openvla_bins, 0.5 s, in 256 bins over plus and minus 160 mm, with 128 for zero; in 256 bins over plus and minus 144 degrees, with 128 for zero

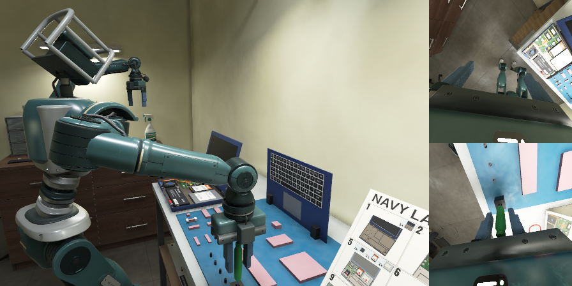R 53 268 562, 1 98 22, 93 -9 34, 34. L -412 -208 1345, 1 98 21, 78 13 -61, 110. Base. Camera 490, -1 -98 -21

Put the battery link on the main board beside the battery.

128 114 125 128 128 128 78 128 128 128 128 128 128 255 128 128 128
